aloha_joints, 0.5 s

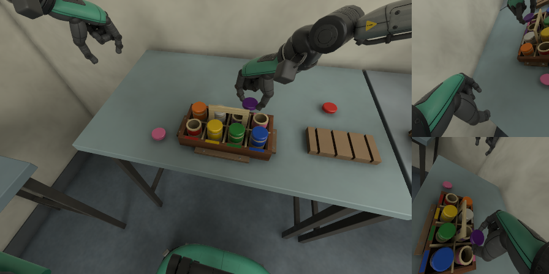R joints 133 26 -131 102 -59 25 173, 517 9 96, 0 0 -100, 47 88 0, 21, tips 15 22 124, 15 70 125, 7 45 63, -10 43 56, -22 41 51. L joints 80 85 -56 106 93 -66 -18, 520 380 188, 10 15 -98, -81 58 1, 30, tips 15 -16 125, 15 -78 126, 7 -44 74, -10 -41 66, -21 -39 60. Torso joints 193. Base. Camera 159 21 428, 55 18 -81, 24 -97 -5
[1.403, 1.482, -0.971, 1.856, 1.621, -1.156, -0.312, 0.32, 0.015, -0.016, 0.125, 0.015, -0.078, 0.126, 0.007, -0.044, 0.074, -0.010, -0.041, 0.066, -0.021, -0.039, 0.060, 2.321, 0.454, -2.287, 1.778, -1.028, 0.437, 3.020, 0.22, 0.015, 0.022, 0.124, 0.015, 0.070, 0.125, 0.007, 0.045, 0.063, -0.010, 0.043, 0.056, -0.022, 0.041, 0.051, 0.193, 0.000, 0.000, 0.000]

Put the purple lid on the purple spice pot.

[1.403, 1.484, -0.971, 1.856, 1.622, -1.155, -0.312, 0.32, 0.015, -0.015, 0.125, 0.015, -0.078, 0.126, 0.007, -0.044, 0.074, -0.010, -0.041, 0.066, -0.021, -0.039, 0.060, 2.322, 0.386, -2.304, 1.794, -1.012, 0.382, 3.021, 0.06, 0.016, 0.036, 0.121, 0.017, 0.057, 0.122, 0.007, 0.045, 0.063, -0.010, 0.043, 0.056, -0.022, 0.041, 0.051, 0.192, 0.000, 0.000, 0.000]
